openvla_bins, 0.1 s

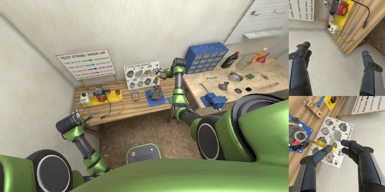R 130 -196 888, -69 -5 72, -50 -69 -52, 21, tips 0 -20 145, 12 18 146, -12 19 146. L -458 162 706, -46 -17 87, 39 84 38, 126, tips 0 75 145, 12 -74 147, -12 -74 147. Base. Head -12 58. Camera 1834, 0 -53 -85

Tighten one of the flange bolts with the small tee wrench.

130 127 129 129 109 99 42 128 128 128 128 128 128 128 128 128 128 128 128 128 128 128 255 128 128 128 128 128 128 128 128 128 128 128 128 128 128
